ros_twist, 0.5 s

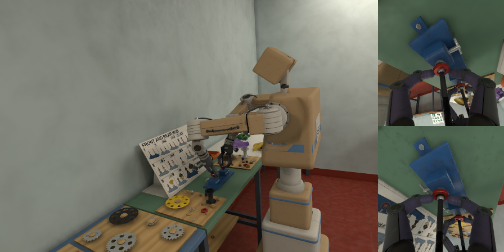R 404 -53 861, 20 34 -92, -87 50 0, 25, tips 0 -22 131, 0 19 130. L 401 68 863, -13 -41 -90, 87 -48 9, 25, tips 0 22 130, 0 -20 130. Base. Camera -199 1174 1426, 54 -81 -20, -84 -53 -11

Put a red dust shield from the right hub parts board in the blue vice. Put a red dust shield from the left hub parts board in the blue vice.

right_twist: {linear: {x: 0.000, y: 0.000, z: 0.000}, angular: {x: 0.00, y: 0.00, z: 0.00}}
right_gripper: {position: 0.010}
right_thumb: {thumb_x: 0.000, thumb_y: 0.000, thumb_z: 0.000}
right_index: {index_x: 0.000, index_y: 0.000, index_z: 0.000}
left_twist: {linear: {x: 0.000, y: 0.002, z: -0.011}, angular: {x: -0.02, y: -0.02, z: 0.00}}
left_gripper: {position: 0.011}
left_thumb: {thumb_x: 0.000, thumb_y: 0.008, thumb_z: 0.005}
left_index: {index_x: 0.000, index_y: -0.011, index_z: 0.008}
cmd_vel: {linear: {x: 0.000, y: 0.000}, angular: {z: 0.000}}
